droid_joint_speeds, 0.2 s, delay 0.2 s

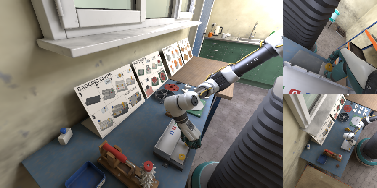R joints 6 34 90 71 -100 -92, 347 -333 49, -1 0 -100, -13 99 0, 32, tips 15 25 124, 24 72 125, 6 72 125, -10 40 66, -21 39 59. Torso joints 451. Base. Camera 798 -218 586, -59 -59 -55, -73 69 4

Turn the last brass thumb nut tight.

[0.03, 0.00, -0.04, 0.03, -0.02, -0.05, 0.79, -0.001, 0.011, 0.003, 0.000, -0.015, 0.000, 0.000, 0.003, 0.001, 0.000, 0.000, 0.000, 0.000, 0.000, 0.000, 0.000, 0.000, 0.000, 0.00]
